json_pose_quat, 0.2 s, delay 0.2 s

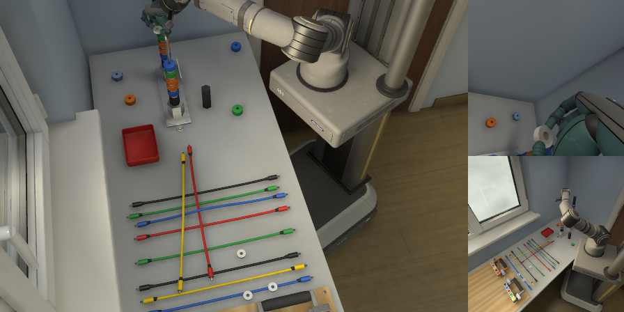R 407 -300 355, -5 -3 -100, 35 -94 0, 11, tips 15 23 90, 15 55 92, 6 37 53. Base. Camera 915 683 1344, -35 -45 -82, -79 61 0
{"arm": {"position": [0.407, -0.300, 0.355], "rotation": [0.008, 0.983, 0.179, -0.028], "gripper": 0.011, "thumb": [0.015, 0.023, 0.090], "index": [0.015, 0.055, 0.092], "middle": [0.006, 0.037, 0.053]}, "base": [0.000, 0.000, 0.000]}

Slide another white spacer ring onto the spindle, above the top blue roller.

{"arm": {"position": [0.390, -0.293, 0.343], "rotation": [0.006, 0.983, 0.180, -0.032], "gripper": 0.000, "thumb": [0.014, 0.027, 0.088], "index": [0.016, 0.048, 0.089]}}
